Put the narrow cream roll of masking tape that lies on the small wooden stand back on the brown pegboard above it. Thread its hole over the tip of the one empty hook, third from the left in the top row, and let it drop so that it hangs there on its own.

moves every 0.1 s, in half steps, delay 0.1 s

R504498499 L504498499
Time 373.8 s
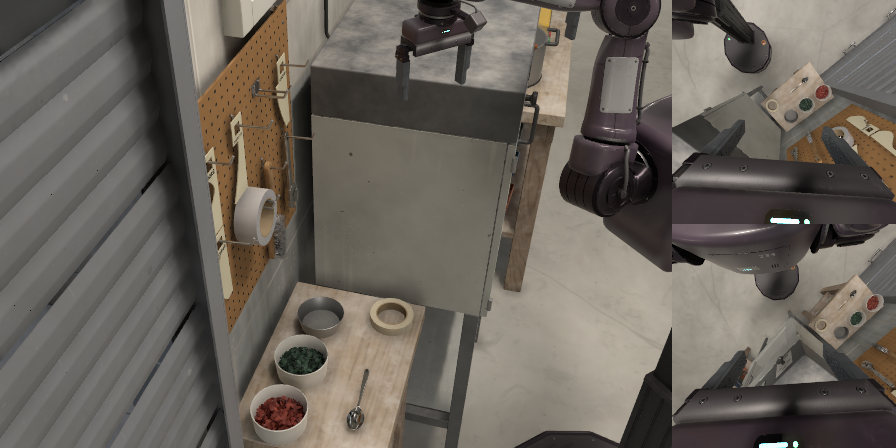C539 R622654588500600500412500452110e702622593 L539659539500600500413500452110e617623542

L502502499499502498500
R504500499 L498506501497506497500
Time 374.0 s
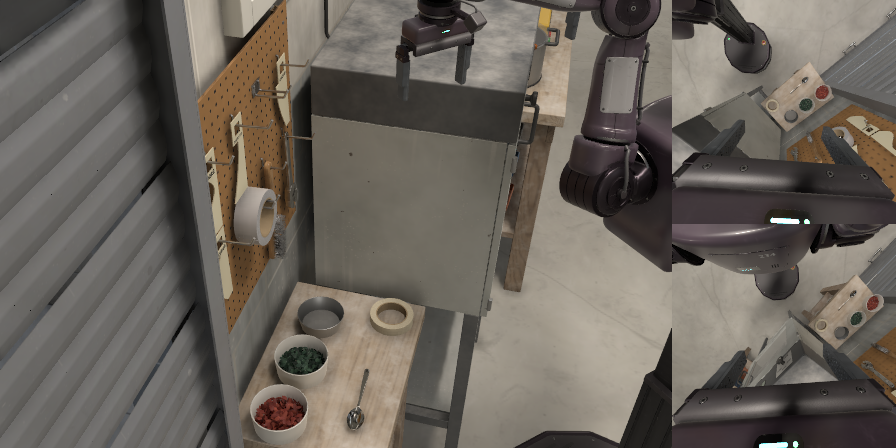C539 R622654588500600500412500452110e702622594 L539659539501600500412501452110e616623543

L492514500494512491500
L487524499491516488500
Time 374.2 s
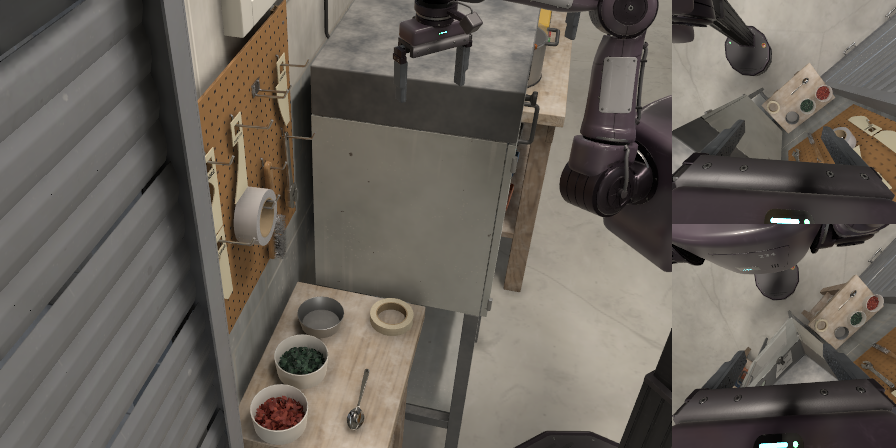C539 R622654588500600500412500452110e702622593 L538661539504600497410502456110e615623544

L481532499490520484500
L479536498487526481500
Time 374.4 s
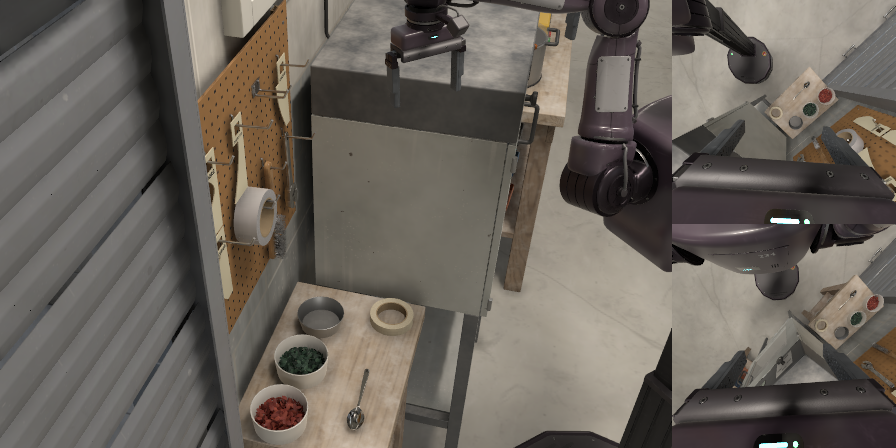C539 R622654588500600500412500452110e702622593 L535664539510599493407506463110e611624546

L478540496487528481500
L476544494487528483500
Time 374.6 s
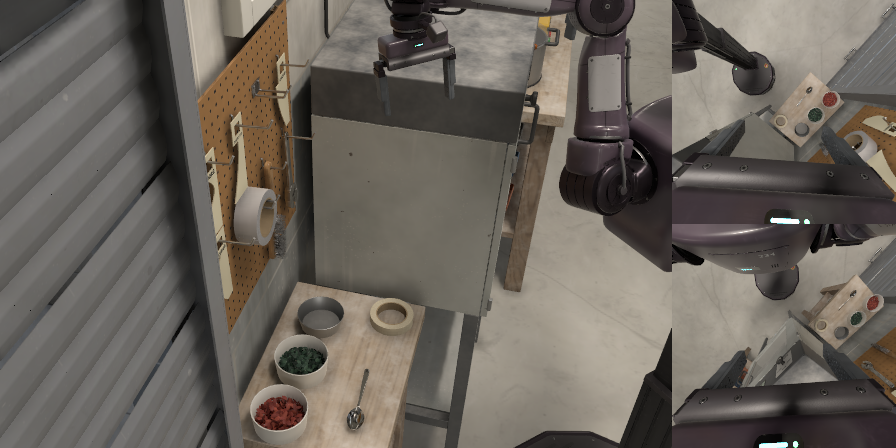C539 R621654589500600500412500452110e702622593 L531670539518597484404513475110e606626548

L476546494487528483500
L477548492488530485500
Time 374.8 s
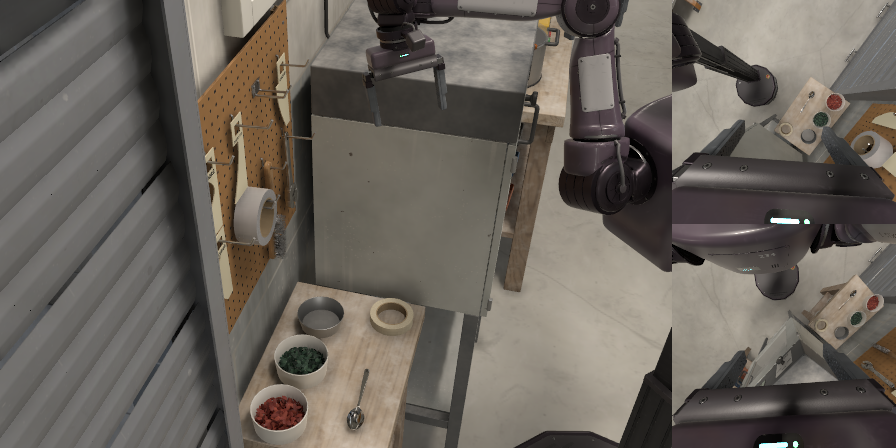C539 R622654588500600500412500452110e702622593 L528676538522595477403519485110e602627551

L477550492488530487500
L475552492486532487500
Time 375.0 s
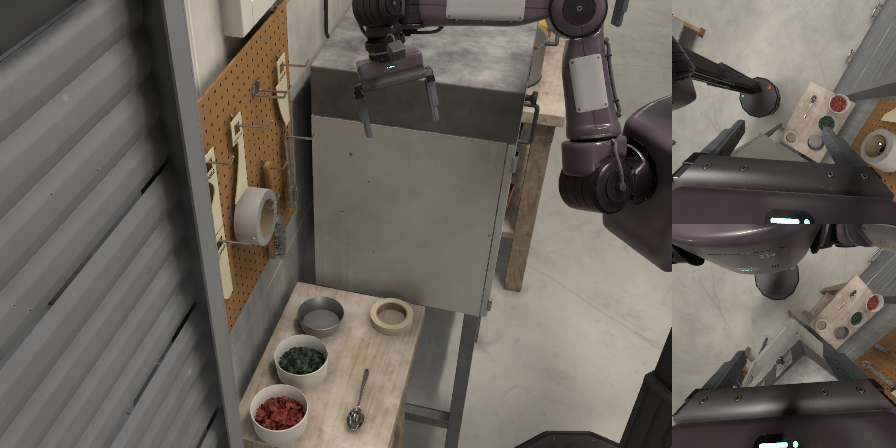C539 R622654588500600500412500452110e702622593 L526680537524593472403522493110e598629552

L476556494487532489500
L476560494489532491494
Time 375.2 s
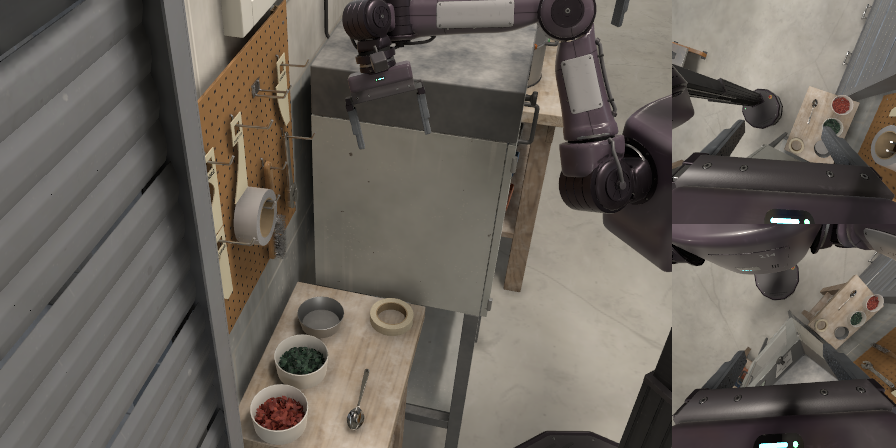C539 R622654588500600500412500452110e702622593 L523687537524590464404527504110e595630553

L478562494489534491500
L480562495490534492490
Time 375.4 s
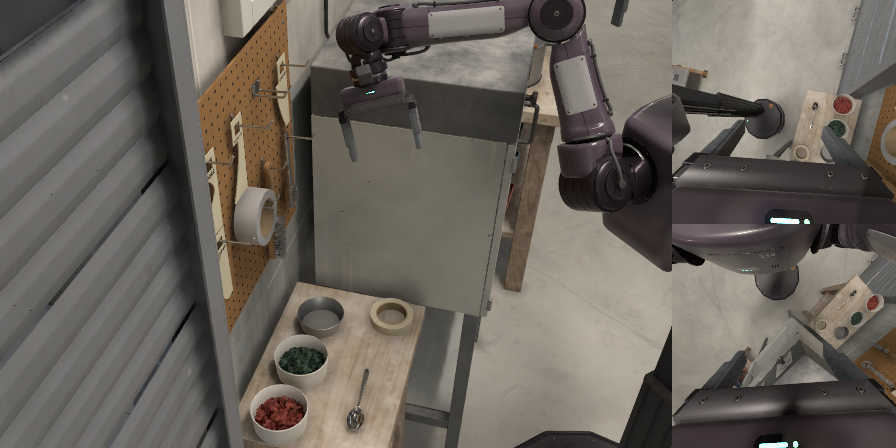C539 R622654589500600500412500452110e702622593 L520694536522587457406532515110e592631553

L481566497490534494500
L481570497492536494486
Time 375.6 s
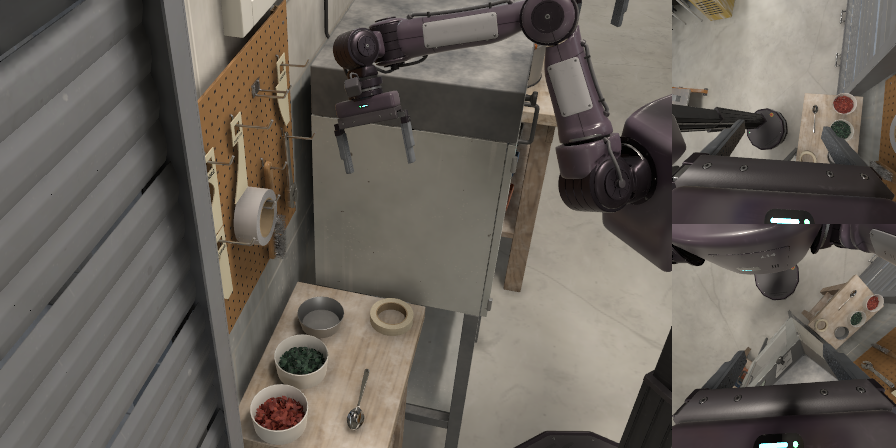C539 R622654588500600500412500452110e702622593 L517701536519585451410535526100e589632553

L481574499494536493500
L482576503495534495495e481512505
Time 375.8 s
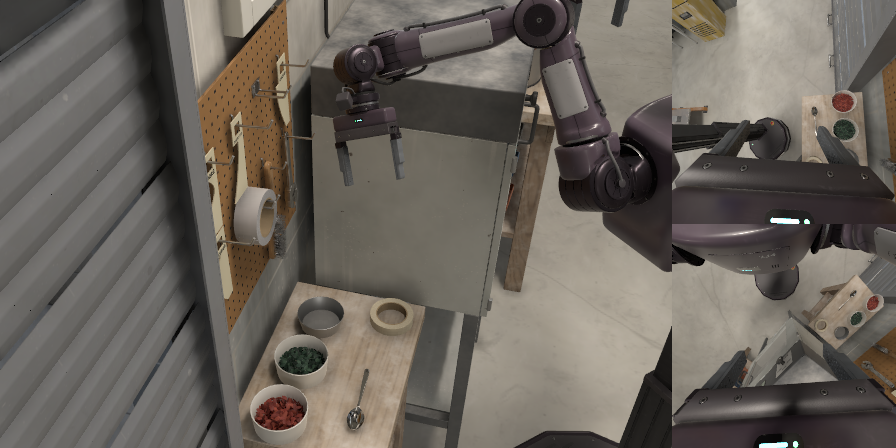C539 R622654588500600500412500452110e702622593 L514710536514583446415538537096e586633552

L485578504497536495500e490516517
L487580506498536494496e492520525
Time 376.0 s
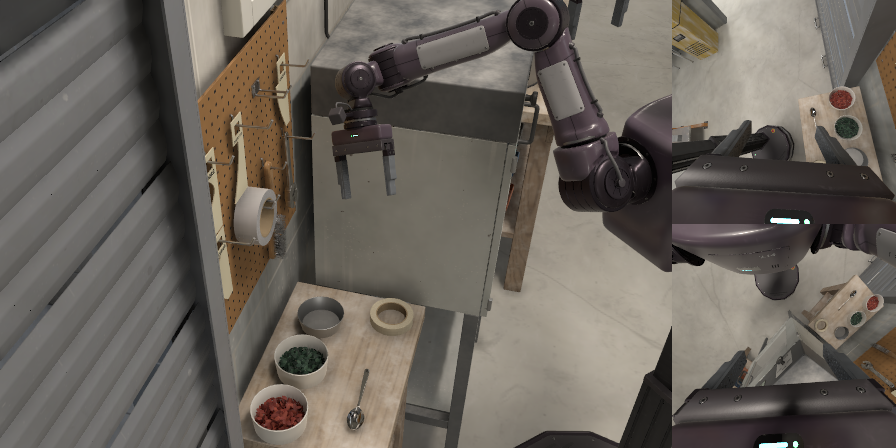C539 R621654588500600500412500452110e702622593 L512719536509582443422541548091e585634554

L490584509500536494500e492524531
L491584511501536496495e493528535
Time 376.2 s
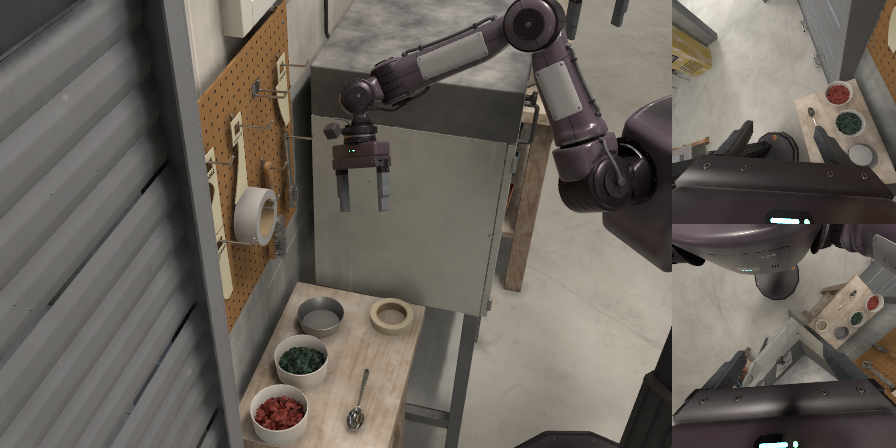C539 R622654588500600500412500452110e702622593 L510729537503581442431544558087e585637557

L493586512503536495500e494534539
L495588514507536494496e493540543
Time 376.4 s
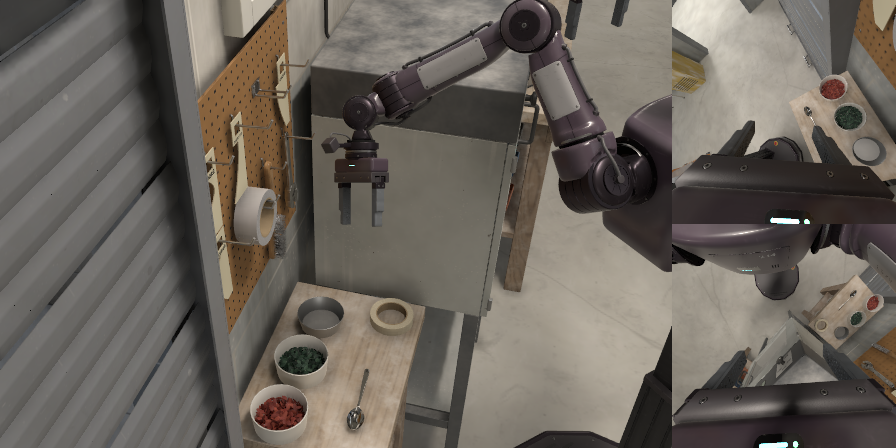C539 R622654588500600500412500452110e702622593 L509739539497582442440545567082e584640562

L498590515508536492500e494546547
L500590516508536492495e495554549
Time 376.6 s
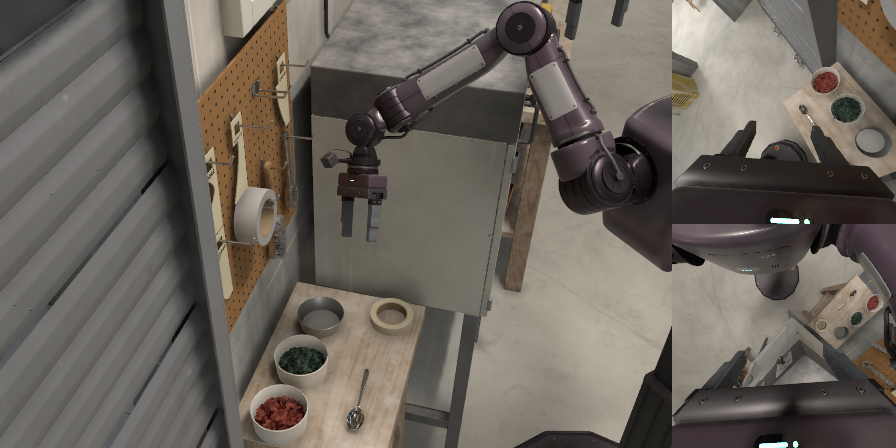C539 R622654588500600500412500452110e702622593 L508751541491584446455544577073e584645567

L505590517510534491500e496560547
L508588521512534492495e496566547
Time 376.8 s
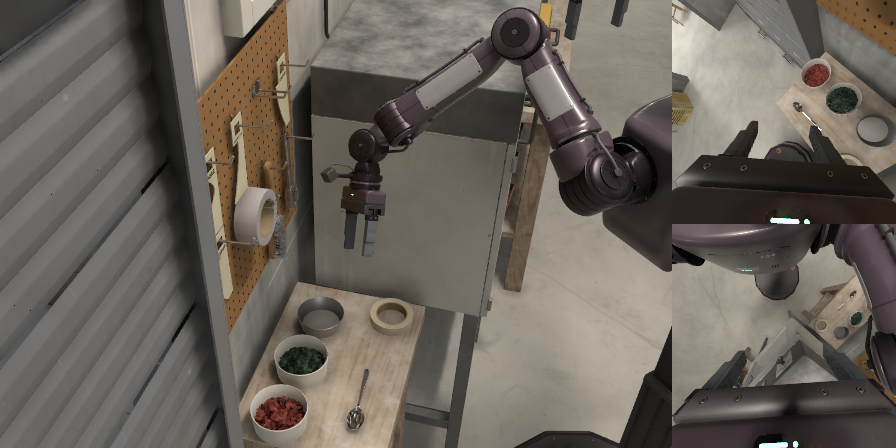C539 R622654588500600500412500452110e702622593 L509759543488586450464543583073e584652572

L508588523512534491500e496570545
L511590526512532491495e491570536
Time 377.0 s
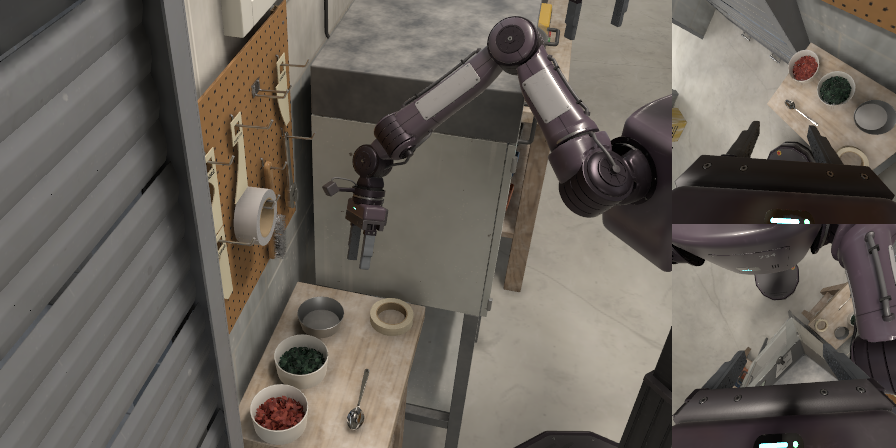C539 R622654588500600500412500452110e702622593 L509769545485588455477541588068e583659577

L512590528514532490500e491574529
L512588530515532488496e487570522
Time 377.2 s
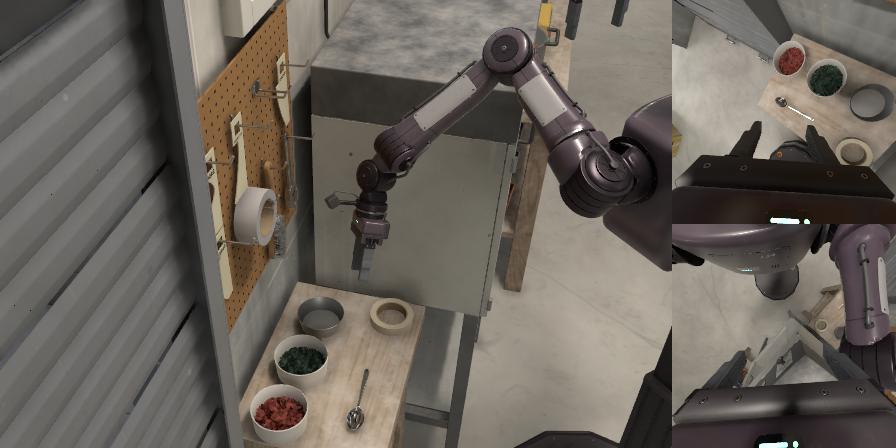C539 R622654588500600500412500452110e702622593 L510780549483591462489537592063e583667581

L515586531517530485500e484570517
L516586535517530487497e485572512
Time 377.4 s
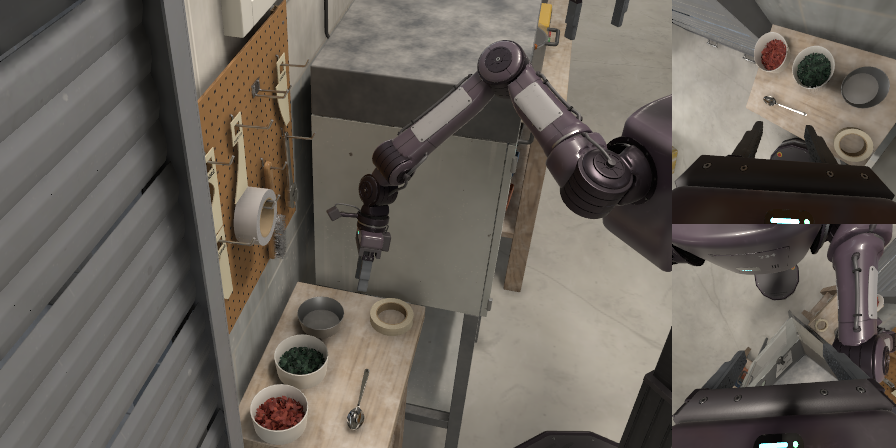C539 R622654588500600500412500452110e702622593 L512790552485594469502532595059e581675583

L519586538517530487500e488574509
L522586542517530485500e486580504
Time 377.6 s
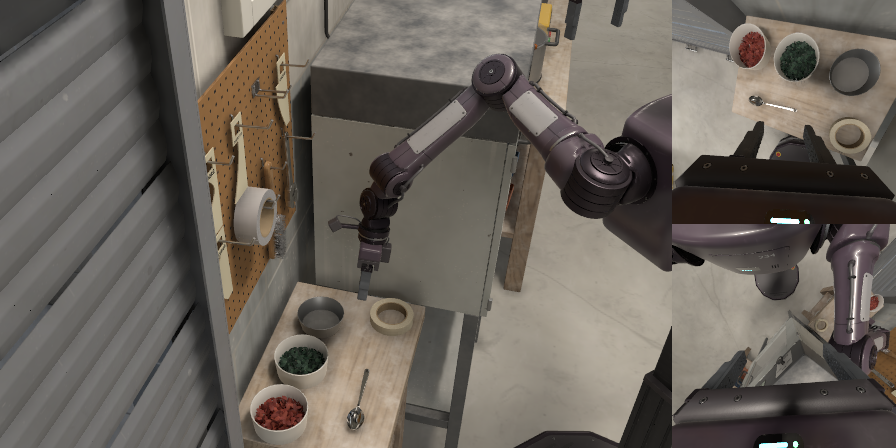C539 R622654588500600500412500452110e702622593 L513800557487596477515525596056e580683584

L521588546517530485500e484576500
L522588550517528487500e484578494
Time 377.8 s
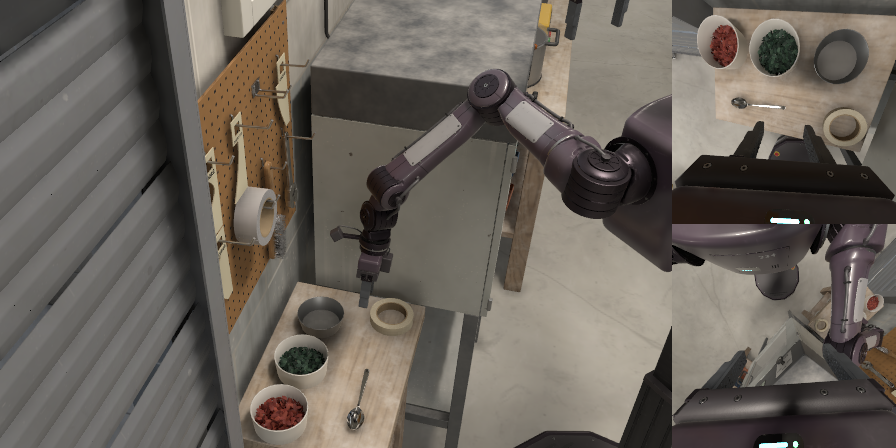C539 R622654588500600500412500452110e702623594 L516813563491599486530516594056e578692584

L520582551515528488500e489576491
L517574549514526490500e492574488
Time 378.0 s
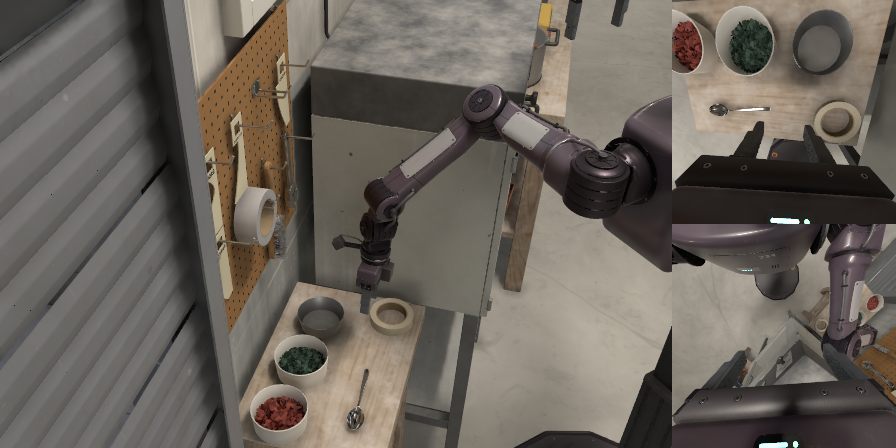C539 R622654589500600500412500452110e702622593 L518822569495600492541510591056e577700583

L518562543512522492500e490560486
L518550535511518493500e490544484
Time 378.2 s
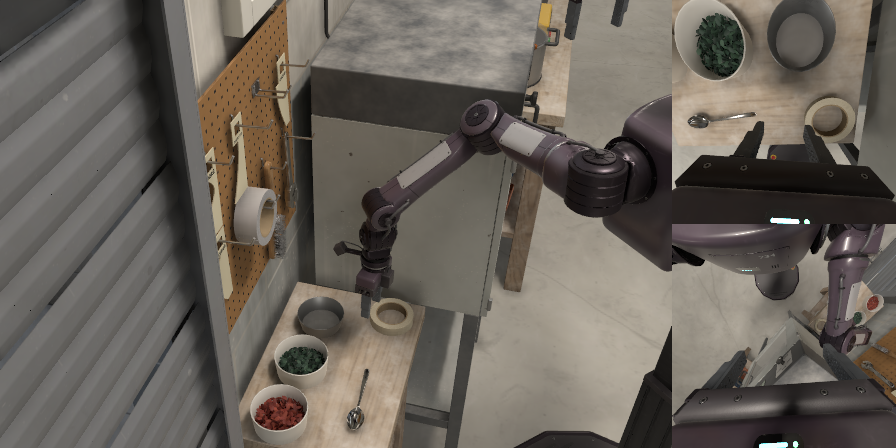C539 R622654588500600500412500452110e702622593 L519827573497600495546506588056e577707582

L516536527509512494500e492534486
L513524517505508497500e497526490
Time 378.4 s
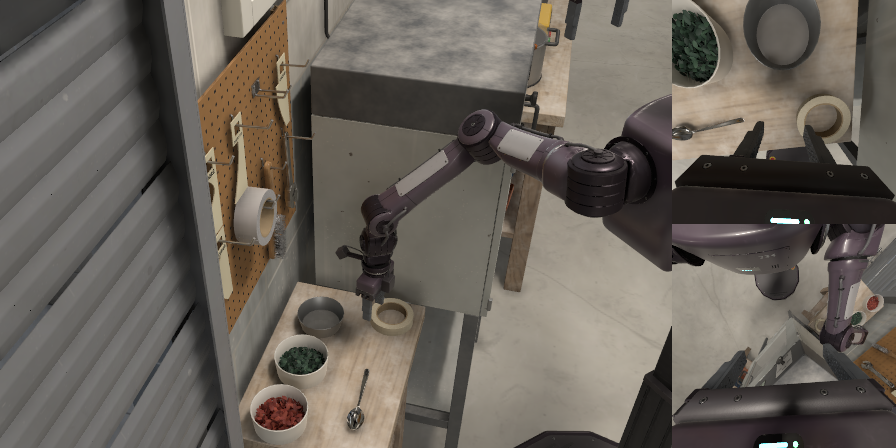C539 R622654588500600500412500452110e702622593 L521832576499600499551501586056e576711580

L509512510504506499500e501518496
L505502505
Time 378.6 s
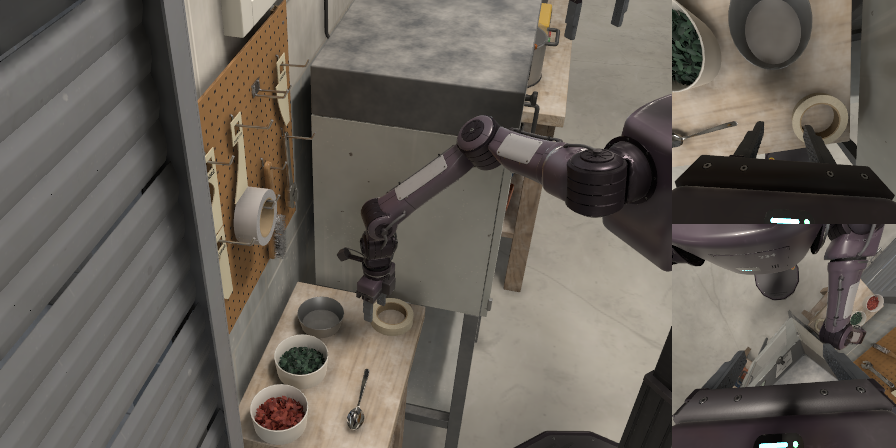C539 R622654588500600500412500452110e702622593 L521834577500600500553500585056e576713580

L504498499500500500500
hold
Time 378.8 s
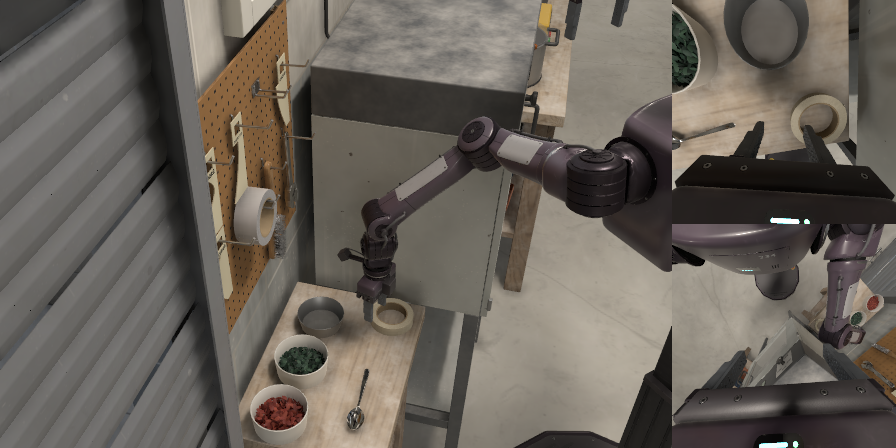C539 R622654588500600500412500452110e702622593 L521834577500600500553500585056e576713580

L502498499
hold
L504502499
L511514503
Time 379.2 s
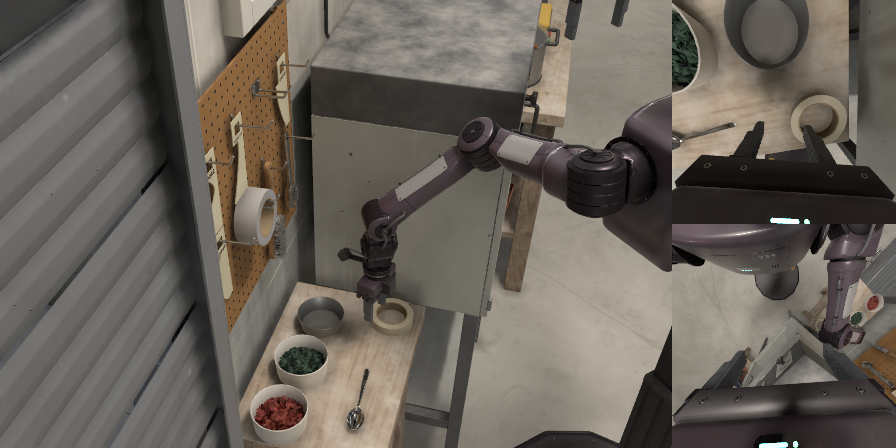C539 R622654588500600500412500452110e702622593 L521834577500600500553500585056e576713580

L519528509e512528497
L525546514e516550491
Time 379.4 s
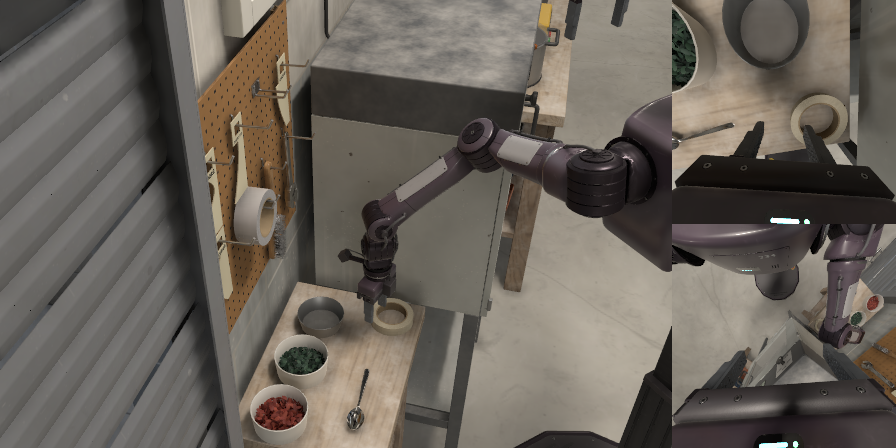C539 R622654588500600500412500452110e702623593 L523836578500600500553500585056e578716580

L526560514e518564483
L519558507e510558477
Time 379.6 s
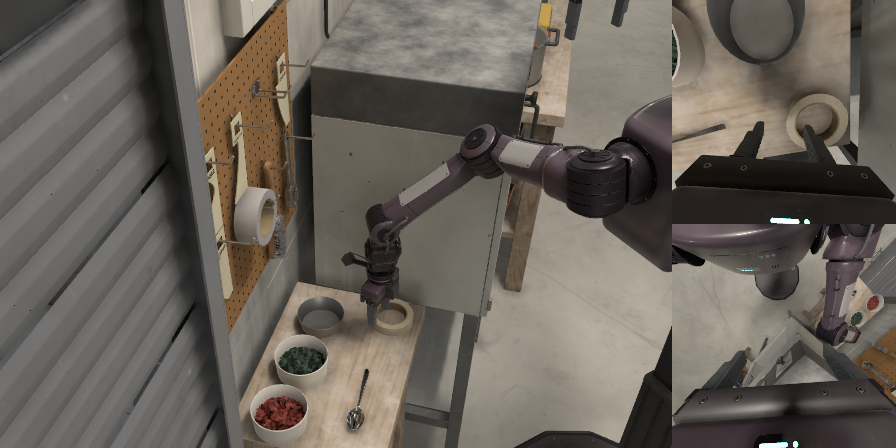C539 R622654588500600500412500452110e702622593 L525842579500600500553500585056e580723578

L511548503501500502460e504548476
L504534501501500502460
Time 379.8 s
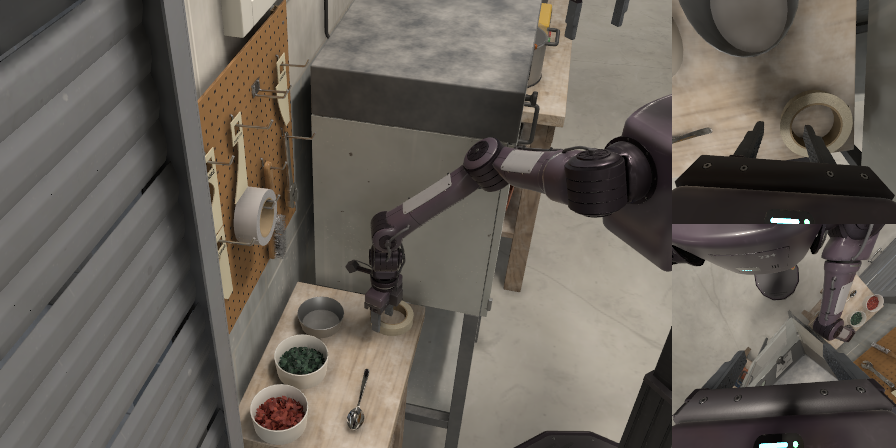C539 R622654589500600500412500452110e702622593 L527849580500600500553500585056e581728576

L502522499500500500460
L502510499
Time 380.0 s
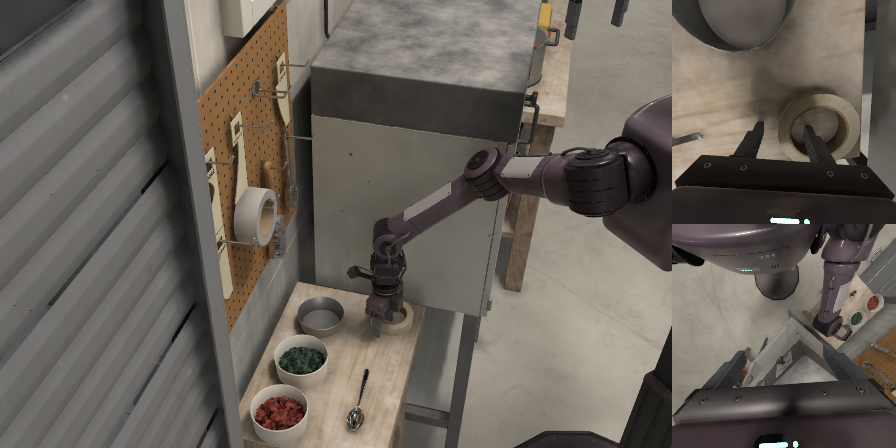C539 R622654588500600500412500452110e702622593 L527853581500600500553500585049e580730574

L504500499500500500460
L504496499501500502472
